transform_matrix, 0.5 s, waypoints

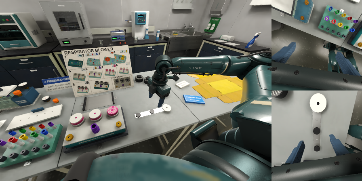R 364 -279 110, 1 1 -100, -100 -6 -1, 68. L 373 424 265, 0 0 -100, 0 -100 0, 110. Base. Head -26 41. Camera 105 -37 477, 68 -33 -66, -43 -90 0
right matrix: 0.065 -0.998 0.011 0.364 -0.998 -0.065 0.008 -0.279 -0.008 -0.011 -1.000 0.110; gripper: 0.068
left matrix: 1.000 -0.002 0.001 0.373 -0.002 -1.000 -0.001 0.424 0.001 0.001 -1.000 0.265; gripper: 0.110
base: 0.000 0.000 0.000
head: -0.449 0.720

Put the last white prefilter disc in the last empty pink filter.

right matrix: 0.179 -0.984 0.005 0.344 -0.984 -0.179 -0.002 -0.372 0.003 -0.004 -1.000 0.068
left matrix: 1.000 -0.002 0.001 0.373 -0.002 -1.000 0.000 0.424 0.001 0.000 -1.000 0.265
head: -0.448 0.720
